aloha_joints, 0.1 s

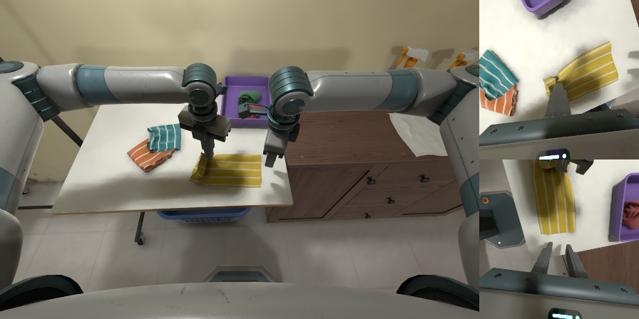R joints 79 31 -87 127 74 -94 20, 480 -93 930, 11 0 -99, 96 -26 10, 34. L joints 80 29 -92 115 79 -90 66, 512 96 898, 1 4 -100, -35 -94 -4, 0. Torso joints 732. Base. Head 0 56. Camera 127 0 1444, 56 0 -83, 0 -100 0
[1.398, 0.507, -1.604, 2.013, 1.371, -1.572, 1.155, 0.00, 1.374, 0.538, -1.519, 2.216, 1.292, -1.641, 0.355, 0.27, 0.732, 0.000, 0.000, 0.000, 0.000, 0.977]

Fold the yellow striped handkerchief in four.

[1.371, 0.472, -1.608, 1.983, 1.336, -1.586, 1.346, 0.00, 1.374, 0.538, -1.519, 2.216, 1.293, -1.641, 0.355, 0.27, 0.732, 0.000, 0.000, 0.000, 0.003, 0.975]
